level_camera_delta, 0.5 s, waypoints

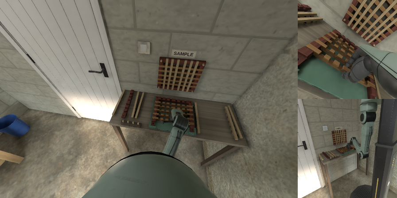R 184 758 439, 2 100 8, 22 -8 97, 9, tips 19 37 149, 21 75 151, 8 54 76, -13 51 68. Base. Head 1 49. Camera 796, 0 76 66, 100 0 0

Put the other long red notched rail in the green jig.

R500484500500500500499t500500500i500500500m500499507r500498509 B500500500 E500501
